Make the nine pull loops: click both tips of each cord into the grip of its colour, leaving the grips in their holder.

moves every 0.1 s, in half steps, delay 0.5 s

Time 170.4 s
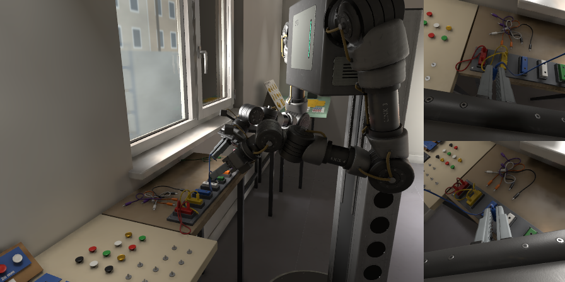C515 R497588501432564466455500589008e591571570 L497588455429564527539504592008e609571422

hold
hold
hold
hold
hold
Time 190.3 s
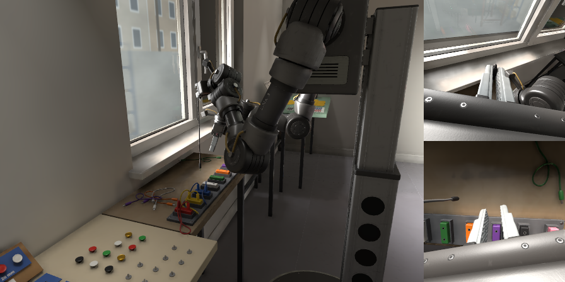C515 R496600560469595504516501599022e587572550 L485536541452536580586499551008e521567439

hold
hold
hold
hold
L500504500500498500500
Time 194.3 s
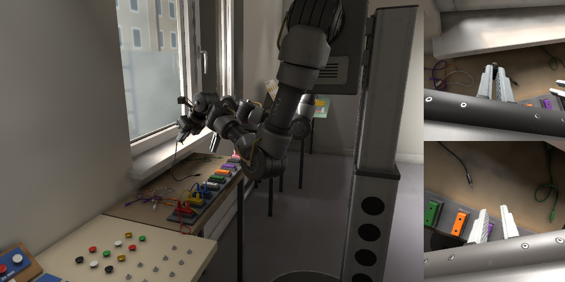C515 R496601557469595503479490597022e586572548 L465577521449573546570503572008e533571438

L501500502
R502500504 L500498504
hold
hold
hold
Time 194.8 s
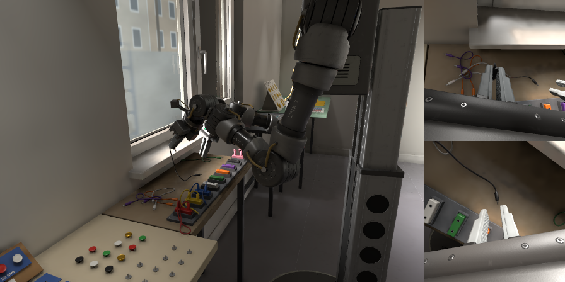C515 R485601539469595498463490592022e575572545 L460577497443573537557503582008e541571428

hold
hold
hold
hold
hold
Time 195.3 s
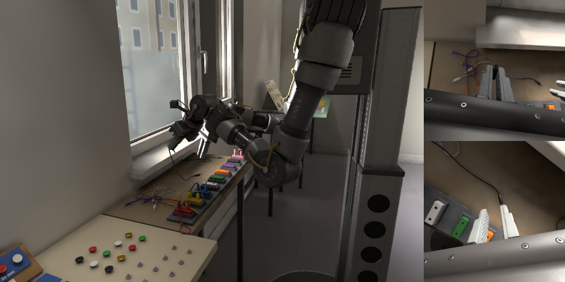C515 R484601538469595498462490592022e575572544 L460577497442573536556503583008e540571427

hold
hold
hold
hold
hold
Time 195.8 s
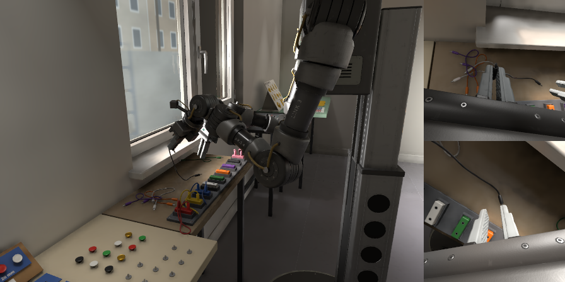C515 R484601538469595498462490592022e575572544 L460577497442573536556503583008e540571427

hold
R497512504501498493500
R494524505502496486500
R486540509504494476500
R483552510505494469500
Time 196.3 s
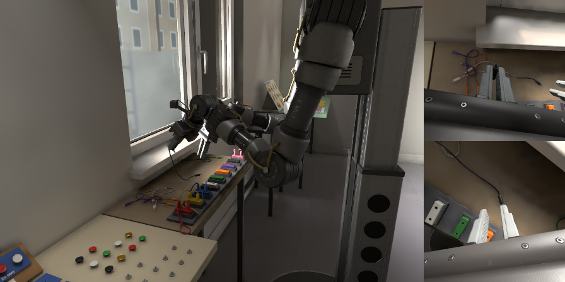C515 R484601538469595498462490592022e575572544 L460577497442573536556503583008e540571427

R482558513505492464500
R482558513507492464500
R487550510506494471500
R492542506506496480500
R496534502504498485500
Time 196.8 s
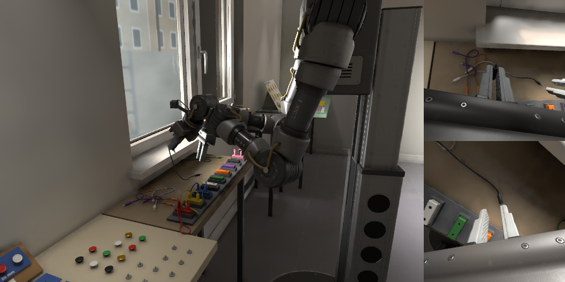C515 R482607540482598499458493591022e566569545 L460577497442573536556503583008e540571427

R500524500505500491500
R502514499505500496500
R501508502
hold
hold
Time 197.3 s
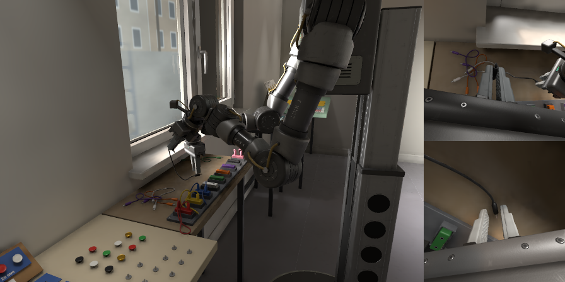C515 R479621542509600505452500588022e551562546 L460577497442573536556503583008e540571427

hold
R500500500500500500478
hold
hold
hold
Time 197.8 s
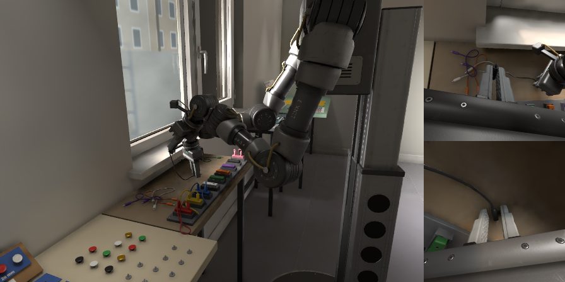C515 R479624542512599507452500588022e549561546 L460577497442573536556503583008e540571427

hold
hold
R500494500498500501500
R500480500496502506500
R502464499493502514500
R506448499493504523500
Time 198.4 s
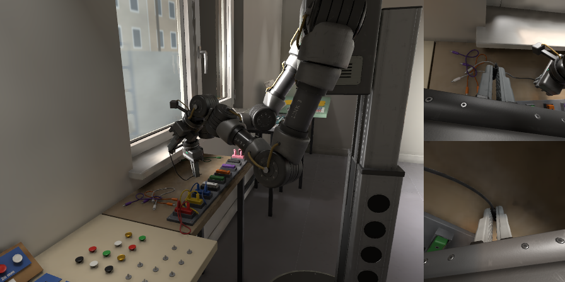C515 R479624542512599507452500588008e549561546 L460577497442573536556503583008e540571427

R508438498495508527500
R508436498496512530500
R508436498495514531500
R508438498495514531500
R510440498495512531500
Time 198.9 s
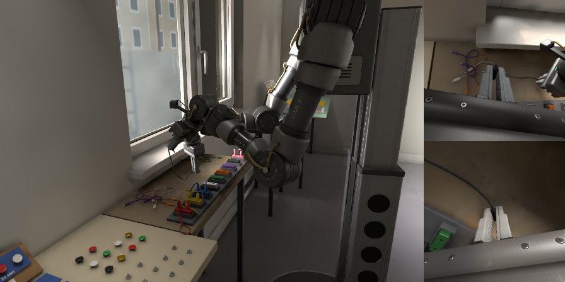C515 R479617542502600503454499589008e556565546 L460577497442573536556503583008e540571427

R513444494495512531500
R521454488493512532500
R530468479492510535500
R537480471492508535500 L509502496
R543484469489508534500 L525508488501502502500
